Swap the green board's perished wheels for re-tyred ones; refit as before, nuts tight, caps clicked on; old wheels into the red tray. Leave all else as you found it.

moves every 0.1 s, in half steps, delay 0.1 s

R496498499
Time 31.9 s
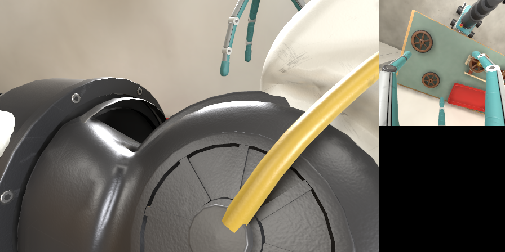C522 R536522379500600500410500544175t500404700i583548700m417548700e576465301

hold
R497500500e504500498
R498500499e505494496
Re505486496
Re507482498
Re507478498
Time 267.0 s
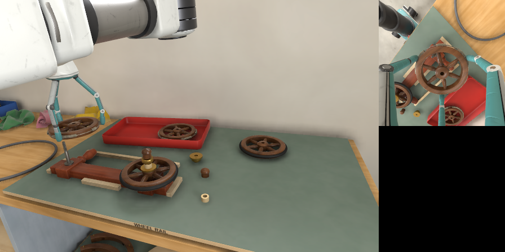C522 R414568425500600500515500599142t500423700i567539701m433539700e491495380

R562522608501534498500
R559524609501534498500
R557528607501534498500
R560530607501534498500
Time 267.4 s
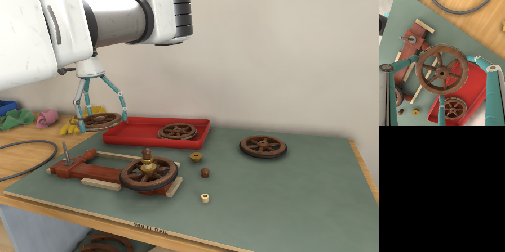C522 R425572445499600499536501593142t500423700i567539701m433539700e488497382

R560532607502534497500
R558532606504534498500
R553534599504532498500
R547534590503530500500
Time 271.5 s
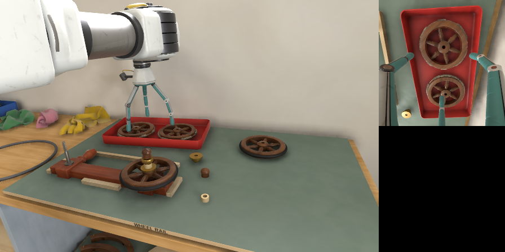C522 R461586471501600500573500568165t500410699i577544700m423545699e481506385

R621492448500512500500
R621494448498510499500
R621496448498510499500
R620496450498510499500
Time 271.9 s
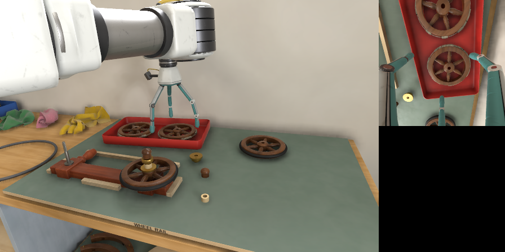C522 R485585462500600500578500563165t500410699i577544700m423545699e499505375

R621496451500512500500
R623498449500512500500
R621498448500512500500
R621500448500510500500
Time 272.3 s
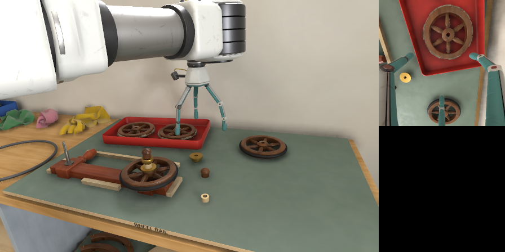C522 R508585453500600500582500557165t500410699i577544700m423545699e510505365

R621500448498510499500
R621502448498512499500
R621504448498512499500
R620504450500512500500
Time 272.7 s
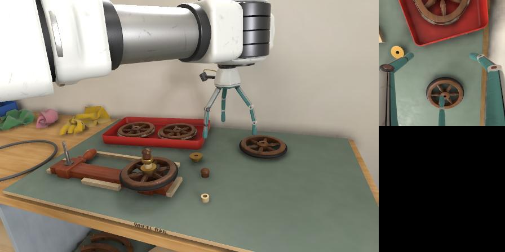C522 R533586442500600499586501550165t500410699i577544700m423545699e519505354

R610506452500510500500
R598508459501508498500
R571510468500506497500
R546510479
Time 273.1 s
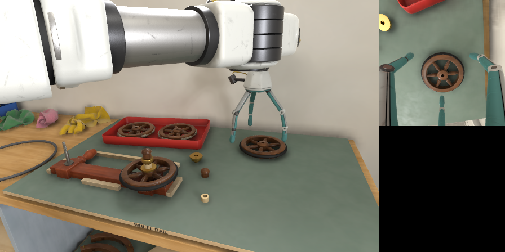C522 R551588436499600499589501546165t500410699i577544700m423545699e521506352

R520504490
R505500496501502498500
hold
hold
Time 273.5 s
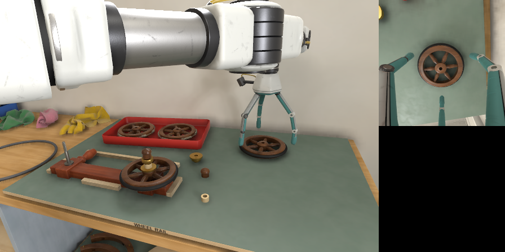C522 R556589434500600499590500544165t500410699i577544700m423545699e521507352

hold
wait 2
R493506492t500495500i505503500m495503500
R492516491t500493500i507504500m494504500
R492530491
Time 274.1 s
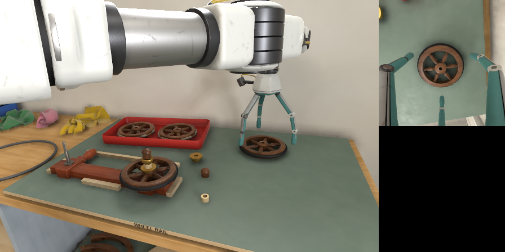C522 R555589434500600500590500544169t500409699i578545700m421545699e521507351

R495534494
R497530498
R497520498
hold
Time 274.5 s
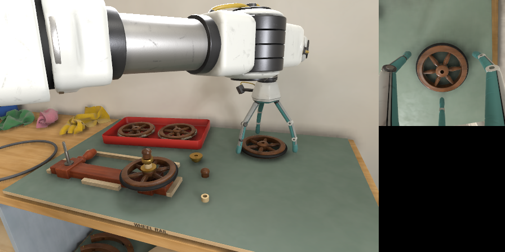C522 R555595433500600499590500544175t500403699i584548700m417549699e521510350

R497502498
hold
hold
hold
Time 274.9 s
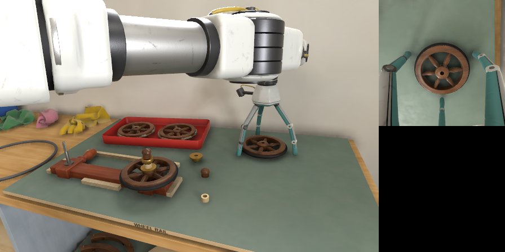C522 R555597433500600499590500544175t500403699i584548700m417549699e521511351

Rt500503500i497499500m503498500
Rt500509500i492496500m508495500
Rt500512500i490494500m511493500
Rt500512500i491494500m510494500
Rt500512500i491494500m511494500
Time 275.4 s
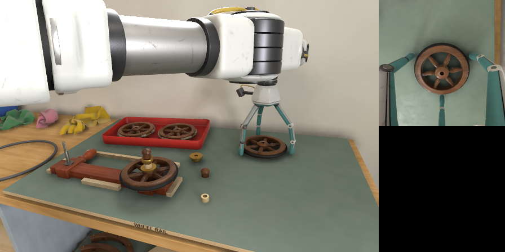C522 R555597433500600499590500544157t500415700i574543700m427542699e521511351

Rt500511500i491495500m505497500
Rt500501500i500501500m501499500
Rt500506501i491494502m511493502
Rt500513502i481488503m522487503
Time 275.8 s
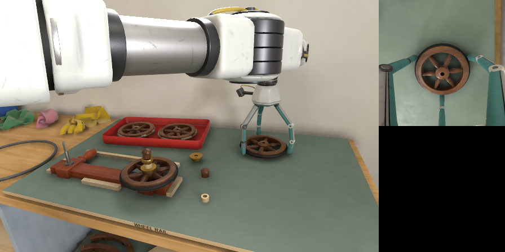C522 R555597433500600500590500544146t500421699i570541700m432540699e521511351

Rt500520502i474484503m528483502
Rm527484502
R495490496
R491484496
R468470493500504500500
R441462489500508500500e520476473
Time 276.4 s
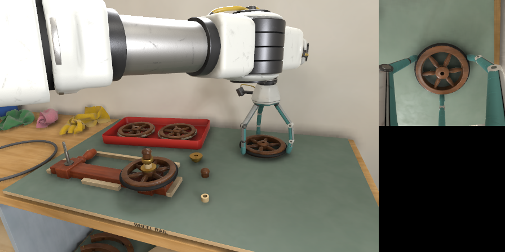C522 R555596433500600500590500544143t500422699i569539700m433539700e522511350

R409458482500512500500
R390458478500514500500
R376462475499516502500
R374464476499516502500
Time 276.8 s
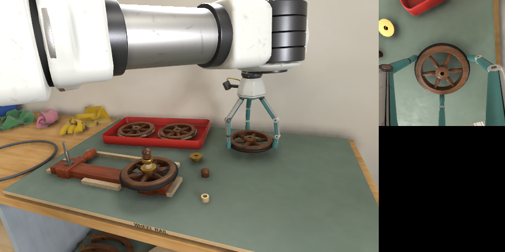C522 R541590431501600500592499538143t500423699i569539700m433539700e527505342

R372468477499516502500
R374468478499516502500i474486502m526485502
R372470477499516502500
R372470477499516502500
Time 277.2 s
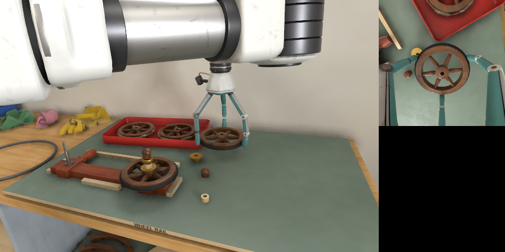C522 R518584426501600500596499529143t500423699i569540700m433539700e529503338

R374472476499514502500
R374472476499514502500e491488518
R372474477499516502500e490488520
R372474477499516502500e485488526
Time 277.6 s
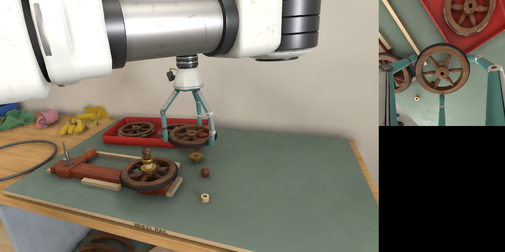C522 R495579422501600500598499519143t500423699i569540700m433539699e528500340

R372474477499516502500e481492536
R372476477499516502500e479494539
R374478476499516502500e471494546
R374474476500516500500e469490549
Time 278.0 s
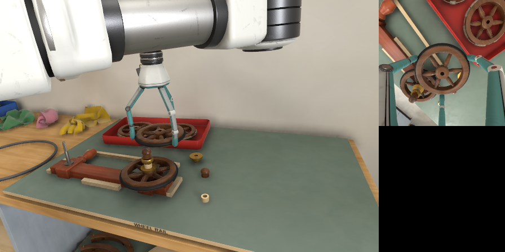C522 R472576418500600499600500509143t500423699i569540700m433539699e524498347

R372476474500516500500e465486551
R372482474499516502500
R374476478499516502500
R371480476499514502500
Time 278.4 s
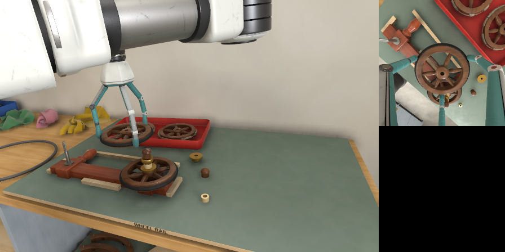C522 R449571414500600499600500498143t500423699i569540700m433539699e517496357

R371480476500514500500
R372482477502516501500
R384486478502514501500
R397490481499512502500
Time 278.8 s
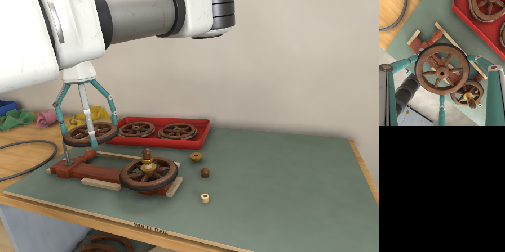C522 R426568410500600499599500489143t500423699i569540700m433539699e505494370

R424496485499510502500
R448500489
R473502492
hold
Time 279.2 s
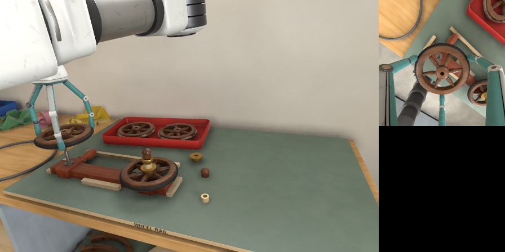C522 R411568407500600499598500482143t500423699i569540700m433539699e495493377

hold
hold
Ri474487502m527486502
R498498499501502498500
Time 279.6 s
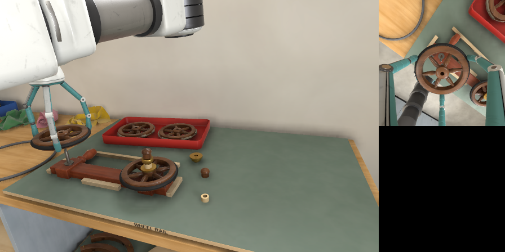C522 R410568406499600499598501482143t500423699i569540700m433539699e494494378

hold
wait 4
R497498500
hold
R497498500
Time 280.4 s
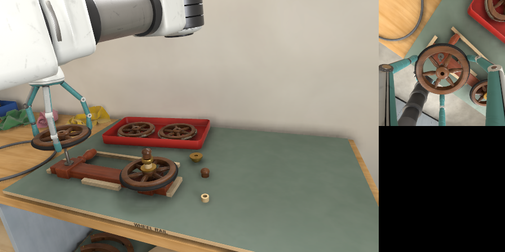C522 R410568407500600499598500481143t500423699i568540700m433540699e494493378

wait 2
R490498510
R482500521
R478506529
R479516524
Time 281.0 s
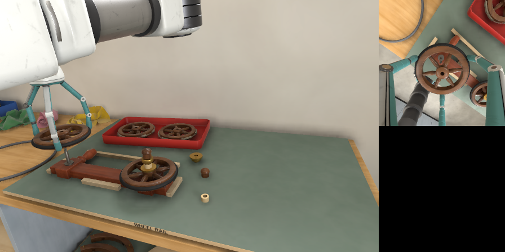C522 R409568408500600499598500481143t500423699i568540700m433540699e492494379

R486528515
R494536505
R497540500
R497540500
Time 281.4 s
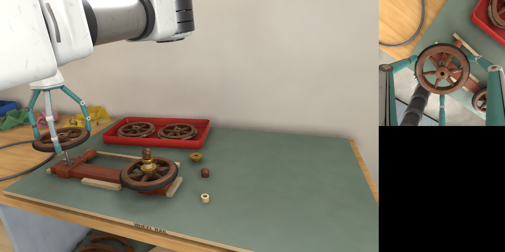C522 R406573412500600499598500481143t500423699i568540700m433540699e489496381

R496540499
R497540498e500518500
R498540499e500516500
R498540499
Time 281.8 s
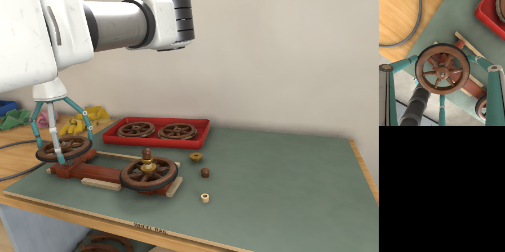C522 R406581412500600499598500481143t500423699i568541700m433540699e489500381

R498536499
R498528499
hold
R498506499
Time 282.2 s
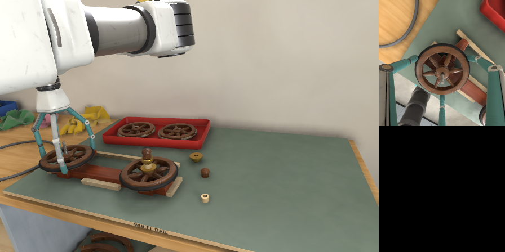C522 R406588412500600499598500481143t500423699i568541700m433540699e489503381

hold
hold
R498500499500502500500t500514502i481489503m520490502
R497500500500504500500t500505501i494496501m507497501
Rt500499500i500501500m499500500
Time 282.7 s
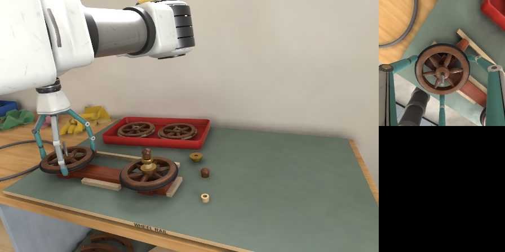C522 R406589412500600499598500481143t500423699i568540700m433540699e489504381

R498496499t500499500i501501500m499500500
R498480499t500498500i501501500m499501500
R497462498t500498500i502501500m499501500
R497452498t500493500i505502500m496503500
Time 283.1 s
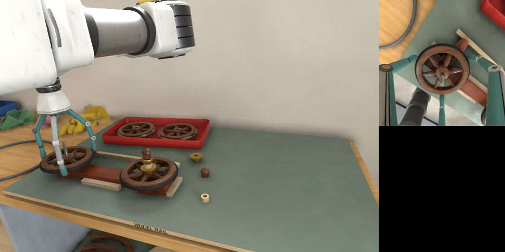C522 R406588412500600499598500479148t500421699i570542700m430541699e489504381

R496456499t500490500i508504500m492504500
R497472500i506502500
Rt500497500i502500500
hold
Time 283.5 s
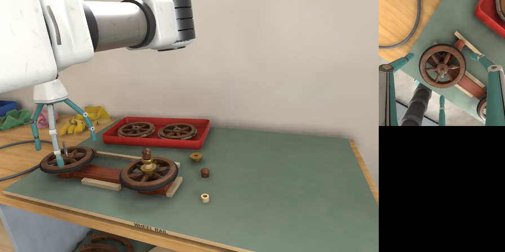C522 R406581412499600499598500479166t500411699i578546700m423545699e489500381

hold
R497484498t500504500i498499500m503497500
R497470498t500509501i493496500m508495501
R497454498t500513500i490494500m511493500
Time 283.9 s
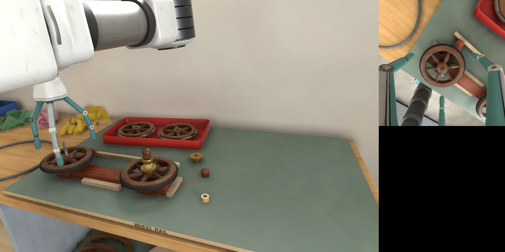C522 R406579412499600499598500479162t500413699i576544700m424544699e489499381

R501448498t500512500i490494500m511494500
R524450501t500511500i490495500m510494500
R555456503t500512500i490494500m511494500
R588466506t500512500i490494500m511494500
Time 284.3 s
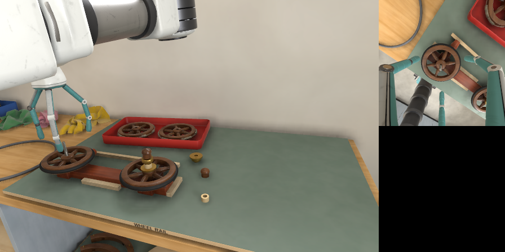C522 R409570412500600500598500479130t500429700i562536700m438535699e491495380

R612476506t500511500i490494500m511494500
R624484508t500512500i490494500m511494500
R626488509t500512500i490494500m511494500
R626492509t500512500i490494500m511494500e570498430
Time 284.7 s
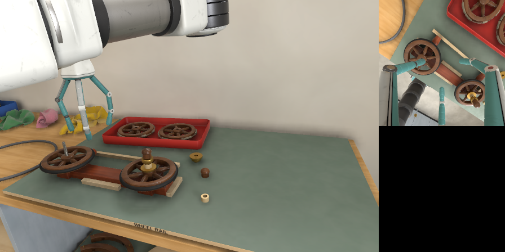C522 R430566414499600500598501479098t500445700i549528700m453527699e504493370

R626494509t500512500i490494500m510494500e568500426
R626498509t500512500i490494500m510494500e558498429
R627502507t500512500i489494500m510494500e554506431
R626506509t500505500i490494500m504497500
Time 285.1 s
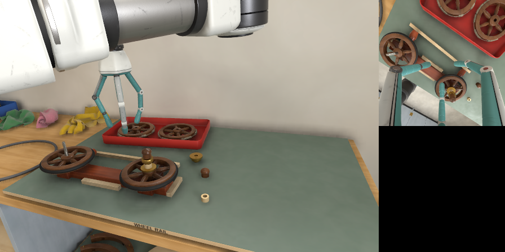C522 R453566416499600499598501479068t500461700i537521700m466520699e517493357

R624514508t500504500i495498500m504497500
R624514510501500498500m502499500
R624520508t500508498i494497498m508495498
R621530508t500501500i498499500m502499500
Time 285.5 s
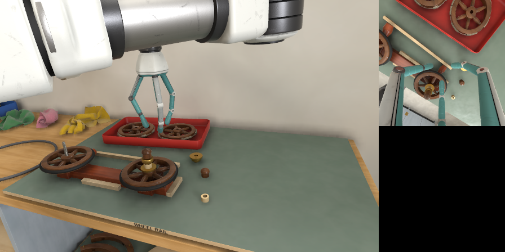C522 R477569418499600499598501479054t500467700i530518700m471517699e525496345

R614542508
R594560505m497502501
R568572503e509524482
R536572502
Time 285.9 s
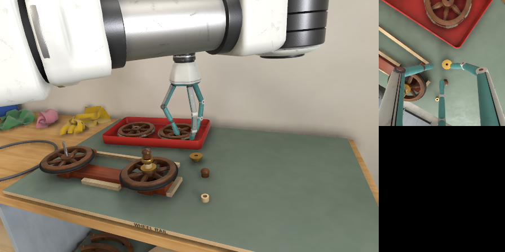C522 R497578419499600499598501479051t500468700i528516700m472516699e529500337

R512560501502500497500
R500546500
R497530498
R496514499
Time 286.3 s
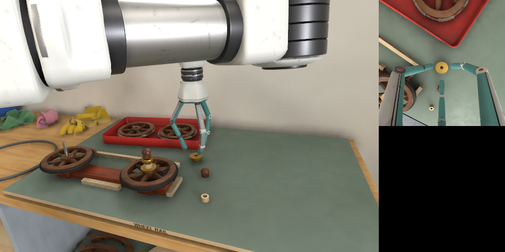C522 R501589420500600500598500479052t500468700i528517700m472516699e530503336

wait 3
R498498499
hold
hold
R497510498
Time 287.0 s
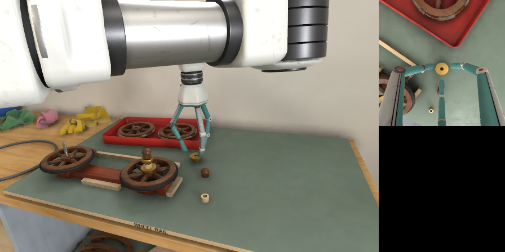C522 R501590420500600500598500479052t500468700i528517700m472516699e530504337

R497520498
R498526499
R498522499
R497514498
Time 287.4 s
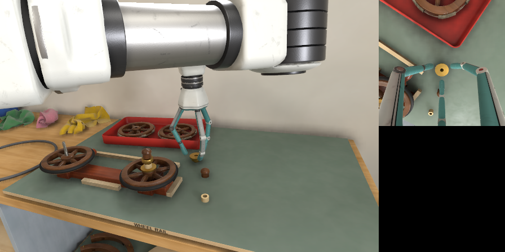C522 R501593420500600500598500479052t500468700i528517700m472516699e529506337

hold
hold
hold
Rt500503500i497498500m502499500
Rt500509500i493495500m507496500
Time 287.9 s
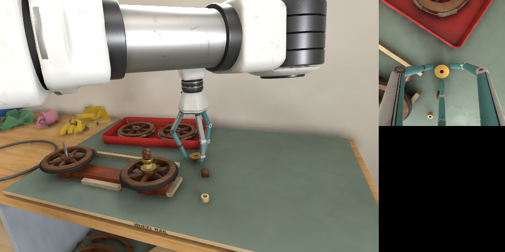C522 R501596420500600500598500479052t500468700i528517700m472516699e529507337

Rt500502500i499499500m501499500
Rt500505498i493496498m507496498
Rt500503500i498499500m502499500
R498498499i496498500m503498500
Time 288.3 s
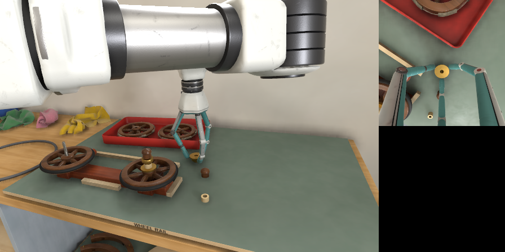C522 R501596420500600500598500479041t500473699i523513699m476514699e529507337

Rt500498501i501501501m502499501
Rm503498501
Rt500501500i499499500m500501501
Rt500507498i493496498m504498498
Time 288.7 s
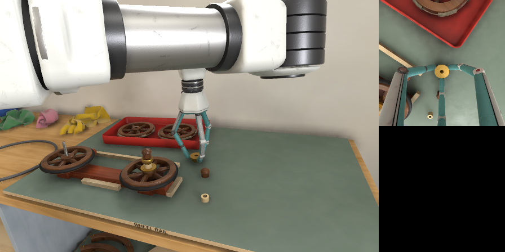C522 R501596420500600500598500479037t500474700i522513700m479512699e529507337

Rt500509498i491495497m506497497
Rt500505499i494496498m504497498
Rt500505499i493495498m505497499
R496488499t500506499i492494498m507497499
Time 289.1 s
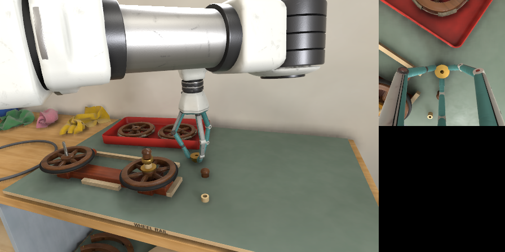C522 R501596420500600500598500479034t500477699i520513699m480511699e529507337

R493476500m508497498
R471460496
R443448490i491493497
R408444486m506497498
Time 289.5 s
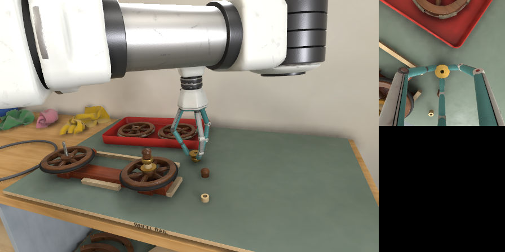C522 R499592419500600500598500479034t500477699i521513700m481512699e529505337

R386446485
R373454483
R369456482e475480546
R367460481
